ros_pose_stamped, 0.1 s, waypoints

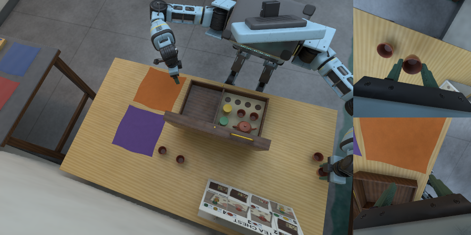R 438 -331 136, -5 7 -100, -82 -58 0, 87. L 574 533 87, 3 -9 -100, 96 28 1, 47. Base. Camera 962 108 1222, -25 -27 -93, -49 86 -11
right_pose: {position: {x: 0.4383, y: -0.3311, z: 0.1363}, orientation: {x: -0.887, y: 0.460, z: 0.039, w: 0.022}}
right_gripper: {position: 0.0866}
left_pose: {position: {x: 0.5740, y: 0.5334, z: 0.0867}, orientation: {x: 0.600, y: 0.798, z: -0.027, w: 0.041}}
left_gripper: {position: 0.0468}
base: {forward: 0.0000, left: 0.0000, turn_left: 0.000}

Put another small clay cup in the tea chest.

right_pose: {position: {x: 0.4382, y: -0.3304, z: 0.1362}, orientation: {x: -0.887, y: 0.460, z: 0.039, w: 0.022}}
left_pose: {position: {x: 0.5454, y: 0.4826, z: 0.0967}, orientation: {x: 0.600, y: 0.798, z: -0.028, w: 0.041}}
left_gripper: {position: 0.0439}
base: {forward: 0.0005, left: 0.0000, turn_left: 0.000}
